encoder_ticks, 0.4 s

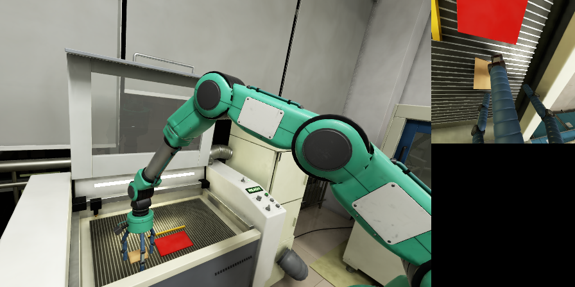R joints -21 55 13 79 6 42 52, 746 293 20, -16 1 -99, -58 -81 8, 105. Torso joints 256. Camera 61 487 710, 79 -57 -23, -55 -82 13
1812,2673,2191,2946,2116,2526,2635,105,256

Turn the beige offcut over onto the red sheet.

1812,2676,2193,2946,2116,2520,2635,105,256
